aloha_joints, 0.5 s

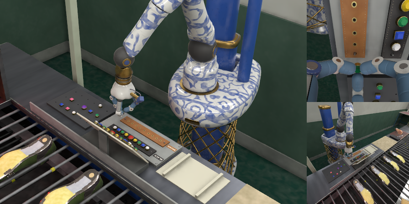R joints 4 21 -33 129 13 33 1, 339 -209 38, -3 -7 -100, 67 -74 3, 9, tips 0 -12 132, 11 6 132, -11 6 132. Torso joints 464. Base. Camera 1563 471 1068, -75 -34 -57, -42 91 2
[0.068, 0.374, -0.583, 2.255, 0.233, 0.568, 0.022, 0.06, 0.000, -0.012, 0.132, 0.011, 0.006, 0.132, -0.011, 0.006, 0.132, 0.464, 0.000, 0.000, 0.000]

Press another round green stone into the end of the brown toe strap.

[-0.256, 0.332, -0.549, 2.310, 0.214, 0.565, 0.385, 0.00, 0.000, -0.003, 0.126, -0.001, -0.002, 0.122, 0.000, -0.001, 0.123, 0.464, 0.000, 0.000, 0.000]
